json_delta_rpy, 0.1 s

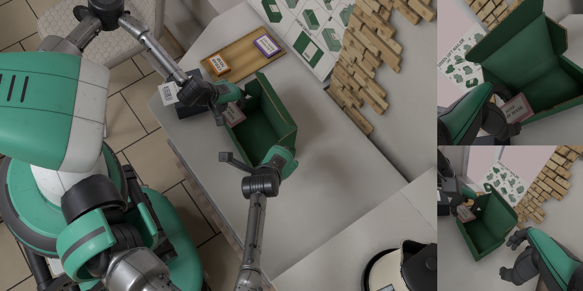R 475 -159 918, 1 14 -99, 89 44 7, 45, tips 15 17 124, 24 77 125, 6 77 125, -10 40 66, -22 39 60. L 489 81 827, -1 1 -100, -99 -11 1, 50, tips 15 -15 124, 24 -80 125, 7 -80 125, -10 -43 56, -22 -42 51. Base. Camera 186 -527 2041, 16 39 -90, 88 -48 -5

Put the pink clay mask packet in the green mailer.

{"left": {"position": {"x": 6.4, "y": -12.6, "z": -2.6}, "rotation": {"roll": -0.2, "pitch": -0.1, "yaw": -1.6}, "grip": 0.37}}
